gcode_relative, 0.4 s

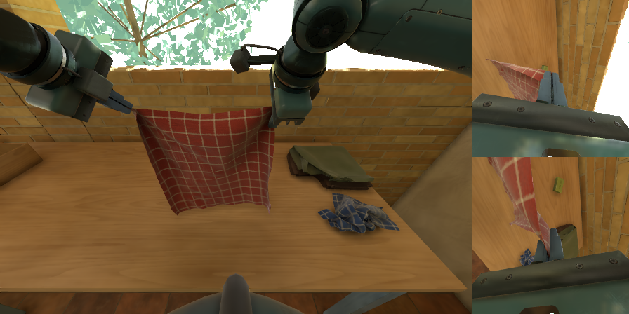R 452 -85 373, 57 3 -82, 82 0 57, 2. L 445 235 408, 74 -6 -67, 62 -31 72, 2. Base. Head 0 36. Camera 117 0 515, 81 0 -59, 0 -100 0

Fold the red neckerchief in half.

T1 G91 G1 X0.0 Y0.0 Z0.0 A0.0 B0.0 C0.0 S5.1
T2 G91 G1 X0.0 Y0.0 Z0.0 A0.0 B0.0 C0.0 S0.0
